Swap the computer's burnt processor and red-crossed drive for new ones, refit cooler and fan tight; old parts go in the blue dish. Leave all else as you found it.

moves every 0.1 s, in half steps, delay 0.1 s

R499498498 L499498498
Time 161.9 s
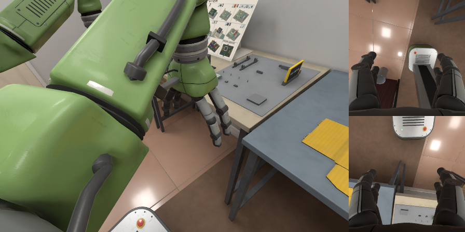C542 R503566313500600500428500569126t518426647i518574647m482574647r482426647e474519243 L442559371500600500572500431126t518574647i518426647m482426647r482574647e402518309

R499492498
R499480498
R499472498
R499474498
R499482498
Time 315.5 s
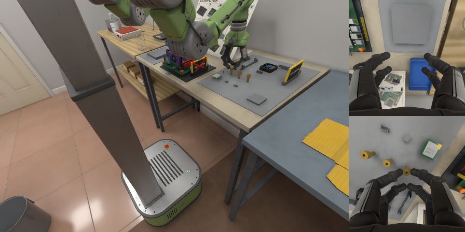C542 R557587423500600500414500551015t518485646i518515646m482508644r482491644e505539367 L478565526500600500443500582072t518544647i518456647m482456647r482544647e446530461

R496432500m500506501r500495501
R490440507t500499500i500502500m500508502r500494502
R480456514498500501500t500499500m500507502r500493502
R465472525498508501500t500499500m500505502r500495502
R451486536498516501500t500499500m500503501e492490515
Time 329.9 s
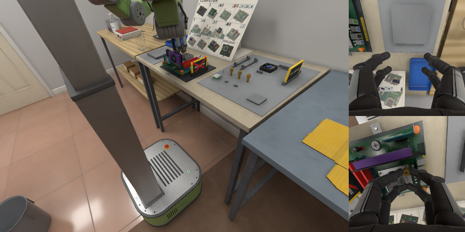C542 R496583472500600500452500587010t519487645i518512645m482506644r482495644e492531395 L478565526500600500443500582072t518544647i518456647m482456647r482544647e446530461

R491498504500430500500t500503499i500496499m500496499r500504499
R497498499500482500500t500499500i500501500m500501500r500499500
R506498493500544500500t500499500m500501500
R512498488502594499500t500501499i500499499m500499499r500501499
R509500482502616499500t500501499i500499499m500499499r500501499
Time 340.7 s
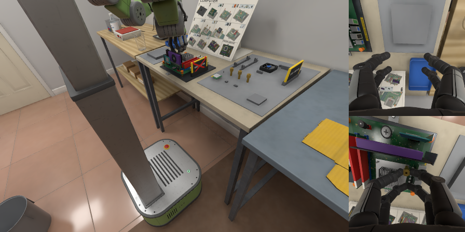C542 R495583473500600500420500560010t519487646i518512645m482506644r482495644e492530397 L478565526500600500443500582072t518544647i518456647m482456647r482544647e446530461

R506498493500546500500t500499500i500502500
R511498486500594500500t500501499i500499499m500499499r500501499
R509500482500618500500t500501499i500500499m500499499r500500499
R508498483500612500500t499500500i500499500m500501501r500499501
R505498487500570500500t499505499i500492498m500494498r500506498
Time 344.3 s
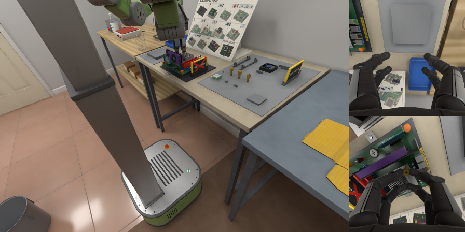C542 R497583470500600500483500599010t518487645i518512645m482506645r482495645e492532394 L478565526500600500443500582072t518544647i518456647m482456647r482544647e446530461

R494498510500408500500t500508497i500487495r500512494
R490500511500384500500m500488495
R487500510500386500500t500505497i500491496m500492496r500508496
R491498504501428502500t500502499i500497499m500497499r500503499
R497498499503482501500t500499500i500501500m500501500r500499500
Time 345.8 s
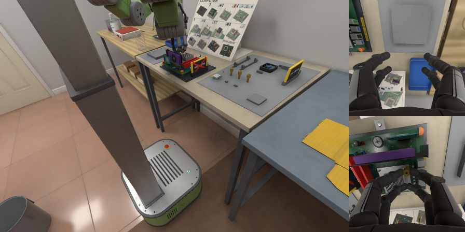C542 R496583472500600500442500582010t518487645i518512645m482506645r482495645e492531395 L478565526500600500443500582072t518544647i518456647m482456647r482544647e446530461

R492498506502430499500t500503499i500496498m500496498r500504498
R497498499502482499500t500499500i500501500m500501500r500499500
R506498493500546500500t500499500i500501500m500501500r500499500
R510498489500594500500t500500499i500499500m500499500
R510498484500616500500t500500499i500500499m500500499
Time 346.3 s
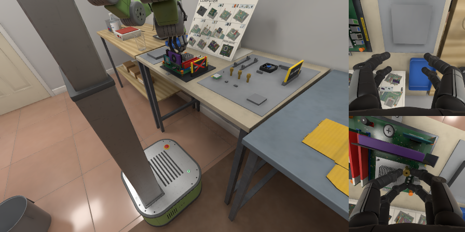C542 R495583473500600500428500569013t519485646i518514645m482508645r482493645e492530397 L478565526500600500443500582072t518544647i518456647m482456647r482544647e446530461

R509500481500612500500t500500501i500500501m500501500r500500501
R505498487500572500500t500505499i500492498m500493498r500507498
R499498494500518500500t500510496i500485494m500487494r500512493
R495500504500454500500t500512495i500483492m500484492r500516491
R494500510500406500500i500483493m500484493r500516492
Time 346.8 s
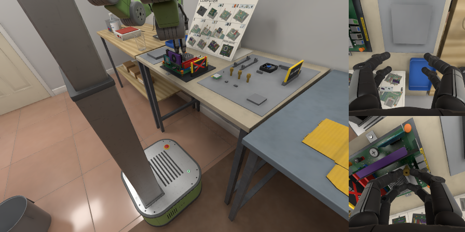C542 R496583471500600500478500598010t519487645i518513645m482506644r482495644e492532394 L478565526500600500443500582072t518544647i518456647m482456647r482544647e446530461

R490498511500384500500m500485493
R487498510500388500500t500508497i500487495m500489495r500512495
R491498504502428499500t500503499i500496498m500496498r500504498
R497498499503482501500t500499500i500501500m500501500r500500499
R506498493500546500500t500499500i500501500m500501500r500499500
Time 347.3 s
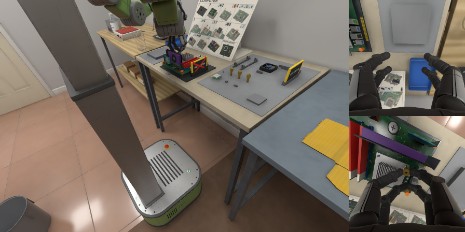C542 R494583474500600500414500551011t519486645i518513645m482506645r482494645e491530397 L478565526500600500443500582072t518544647i518456647m482456647r482544647e446530461

R511498486500594500500t500501499i500499499m500499499r500501499
R510498484500616500500t500500499i500500499m500500499r500501499
R507500481500614500500t500500501i500499500m500501500r500500501
R505500487500572500500t500505499i500492498m500493498r500507498
R502498495500518500500t500510496i500485494m500486494r500514493
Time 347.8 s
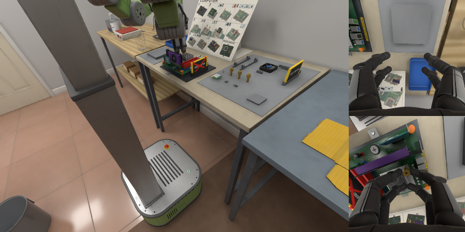C542 R496583471500600500480500598014t519485646i518514645m482508645r482493645e492532395 L478565526500600500443500582072t518544647i518456647m482456647r482544647e446530461

R497498504500454500500t500511495i500483493m500484493r500516492
R494498511500406500500t500511496i500483493m500484493r500516492
R490498511500384500500i500483493m500485493
R487498510500388500500t500508497i500487495m500489495r500512494
R491498504502428499500t500503498i500496498m500496498r500504498
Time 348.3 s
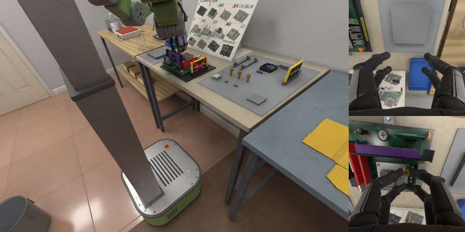C542 R495583473500600499426500568010t519487645i518512645m482505645r482494645e492531396 L478565526500600500443500582072t518544647i518456647m482456647r482544647e446530461

R497498499503480501500t500500499i500501500m500501500r500499500
R506498493500544500500t500499500i500502500m500501500
R512498488500594500500t500501500i500499500
R510498484500618500500t500500499i500500499
R507500481500614500500t499500500i500499500m500500501
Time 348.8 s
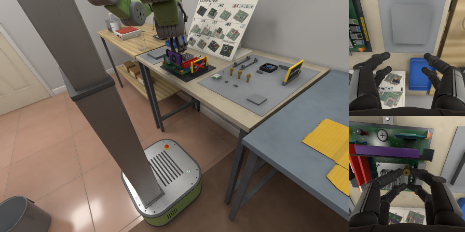C542 R496583472500600500444500583014t519485646i518515646m482507645r482493645e492531396 L478565526500600500443500582072t518544647i518456647m482456647r482544647e446530461

R502500486500570500500t500505498i500492497m500493497r500508497
R501498493500526500500t500510496i500485494m500486493r500514493
Rt500511496i500483493m500484492r500516492
hold
hold
R497498504500450500500t500510496
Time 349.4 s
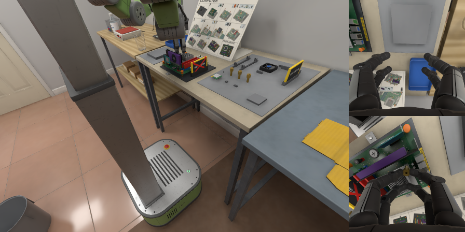C542 R496583470500600500484500599010t518487645i518512645m482506644r482495644e492532394 L478565526500600500443500582072t518544647i518456647m482456647r482544647e446530461

R494498511500402500500
R491498513502380499500
R487498510502388499500t500508497i500488495m500488495r500512495
R491498504500428500500t500503499i500496498m500496498r500504498
R497498499500482500500t500499500i500501500m500501500r500499500
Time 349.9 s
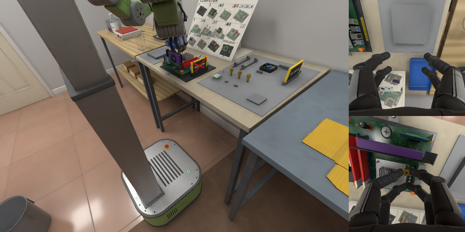C542 R495583473500600500420500560010t519487645i518512645m482506645r482495645e491530396 L478565526500600500443500582072t518544647i518456647m482456647r482544647e446530461

R506500493500546500500t500499500i500501500r500499500
R511500486500594500500t500501500i500499500m500499500r500501500
R509498482500616500500t500500499i500500499m500500499r500500499
R508498483502612499500t500499500i500499500m500500501r500500501
R505498487500572500500t500504498i500492497m500493497r500507497
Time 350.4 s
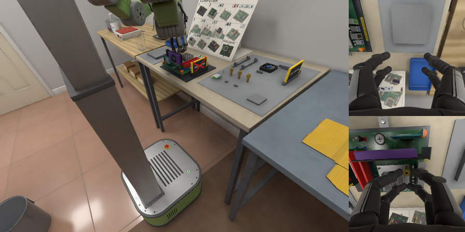C542 R496583472500600500454500589014t519485645i518515645m482507645r482493645e492531395 L478565526500600500443500582072t518544647i518456647m482456647r482544647e446530461

R502498495500518500500t500510497i500485495m500486494r500514494
R497500504500454500500t500511496i500483493m500484492r500516492
R494498510500406500500
R490498511500384500500t500510496i500483493m500484492r500515492
R487500510500386500500t500508497i500487495m500488494r500512494
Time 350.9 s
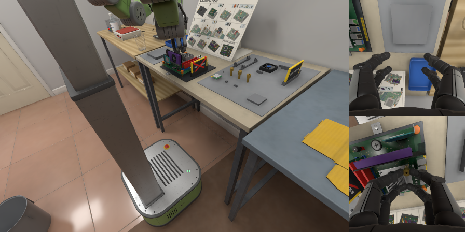C542 R496583472500600500452500588010t519487645i518513645m482506645r482495645e492531395 L478565526500600500443500582072t518544647i518456647m482456647r482544647e446530461

R491498504501428502500t500503499i500496498m500496498r500504498
R497498499501482502500t500499500i500501500m500501500r500499500
R506500493500546500500t500499500i500502500m500501500r500499500
R510500489500594500500t500500499i500499500r500501500
R510498484502616499500i500500499r500500499
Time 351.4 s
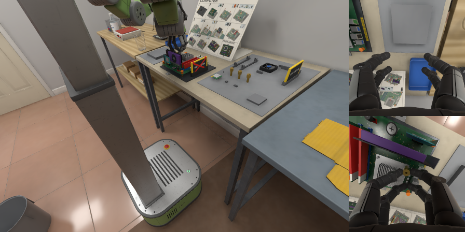C542 R495583473500600500421500562013t519485645i518514645m482507645r482493645e492530397 L478565526500600500443500582072t518544647i518456647m482456647r482544647e446530461

R507498481502612499500t500499500i500500501r500500501
R504498485500572500500t500505499i500493498m500493497r500507497
R502498495500520500500t500510497i500485495m500487494r500512494
R498498505500454500500t500511496i500483492m500484492r500516491
R494498511500406500500m500484492r500516492
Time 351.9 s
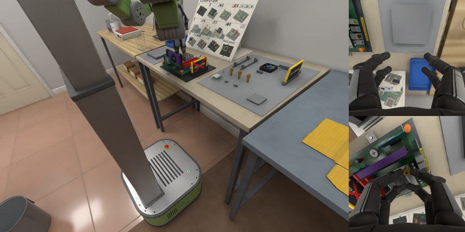C542 R496583470500600500482500598011t519487645i518513645m482506645r482494645e492532394 L478565526500600500443500582072t518544647i518456647m482456647r482544647e446530461

R491498513500384500500i500484493
R487498510500388500500t500508497i500488495m500488495r500512495
R491498504500428500500t500503499i500496498m500496498r500504498
R497498499502482499500t500499500i500501500m500501500r500499500
R506498493502546499500t500499500i500501500m500501500
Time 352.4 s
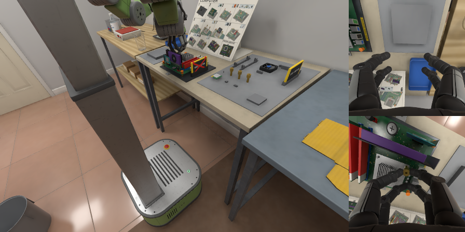C542 R494583473500600500414500552011t519486645i518513645m482506645r482494645e491530397 L478565526500600500443500582072t518544647i518456647m482456647r482544647e446530461

R509498487500594500500t500501500i500499500m500499500
R509500482500616500500t500501500i500499500m500499500
R508500483500612500500t499499500m500501500r500500501
R505500487500572500500t499504498i500492497m500493497r500507497
R502498495500518500500t500509496i500485494m500486493r500514493
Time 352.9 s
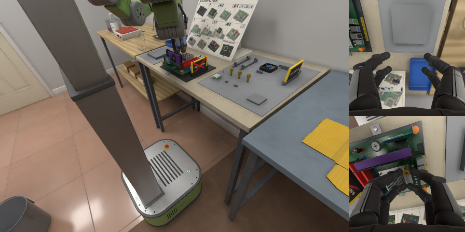C542 R496583471500600500472500596014t519485645i518514646m482507645r482492645e492532394 L478565526500600500443500582072t518544647i518456647m482456647r482544647e446530461

R497498504500454500500t500511496i500483493m500484492r500516492
R494498511500406500500
R490498511500384500500
R489498510500388500500t500508497i500488495m500489495r500512495
R491498504500428500500t500503499i500496498m500496498r500504498
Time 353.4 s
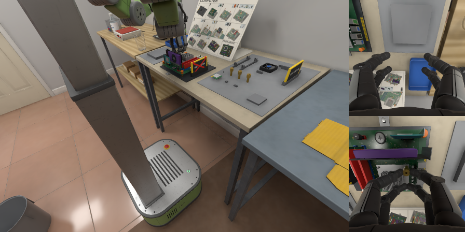C542 R495583473500600500434500575010t518487645i518512645m482505644r482495644e492530396 L478565526500600500443500582072t518544647i518456647m482456647r482544647e446530461

R497498499500482500500t500499500i500501500m500501500r500499500
R506498493501546502500t500499500i500501500m500501500r500499500
R512498488503594501500t500500499i500499500m500499500r500501500
R511498481500616500500i500499500m500499500r500501500
R507498481500612500500t500499501i500499500m500501501r500500501
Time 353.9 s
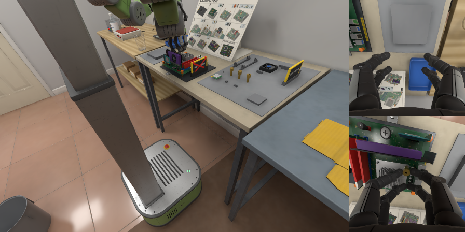C542 R495583473500600500436500577014t518485645i518514646m482507645r482493645e492531396 L478565526500600500443500582072t518544647i518456647m482456647r482544647e446530461

R503500488500572500500t500504500i500491497m500494498r500507497
Rt500509497i500484494m500486494r500514493
Rt500511496i500483493m500484492r500516492
Rt500512496i500483493m500484492r500516492
hold
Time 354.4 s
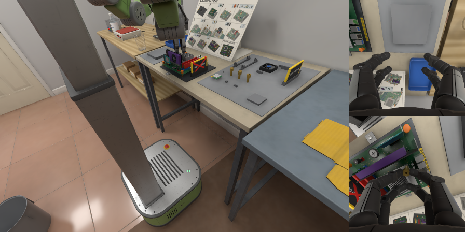C542 R496583471500600500484500599010t518486646i518512645m482506645r482495645e492532394 L478565526500600500443500582072t518544647i518456647m482456647r482544647e446530461

hold
R497498504500450500500t500509496i500486494m500487494r500513494
R494498510500402500500t500507497i500488495m500489495r500511495
R490498511500382500500t500505497i500490496m500491496r500509496
R489498510500388500500t500504498i500493497m500494497r500507497
R493498503502430499500t500502499i500497499m500498499r500502499
